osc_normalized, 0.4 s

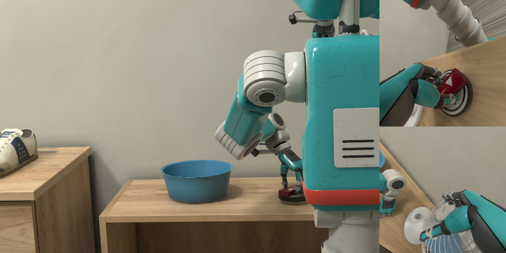R 343 31 343, 0 0 -100, 100 0 0, 63, tips 10 -8 81, 14 69 82, 3 70 83, -8 70 80, -19 69 68. L 344 96 34, 0 1 -100, 66 75 1, 25, tips 9 -10 82, 14 -44 83, 2 -45 82, -8 -45 80, -18 -40 72. Camera -1131 154 451, 98 12 -17, 11 -99 -5

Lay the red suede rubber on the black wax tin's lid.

[0.000, 0.000, 0.000, 0.000, 0.000, 0.000, -1.00, 0.000, 0.000, 0.000, 0.000, 0.000, 0.000, 0.000, 0.000, 0.000, 0.000, 0.000, 0.000, 0.000, 0.000, 0.000, 0.000, 0.000, 0.000, 0.000, 0.000, 0.000, -0.35, -0.006, 0.121, 0.001, 0.000, -0.120, 0.002, -0.003, -0.088, 0.007, -0.001, -0.076, 0.002, -0.007, -0.084, 0.006]
